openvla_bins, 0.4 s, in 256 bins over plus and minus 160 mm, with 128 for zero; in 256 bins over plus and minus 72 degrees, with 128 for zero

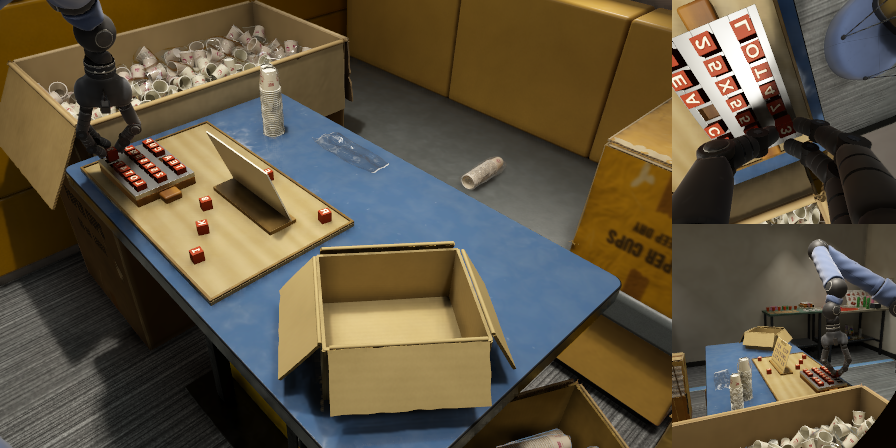R -502 -176 1279, -14 74 66, -95 9 -30, 10, tips 0 -17 176, 15 20 179, -15 11 175. Base. Camera 1492, 0 -78 -62

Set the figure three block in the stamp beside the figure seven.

129 133 133 128 127 129 0 128 128 128 128 128 128 128 128 128 128 128 128
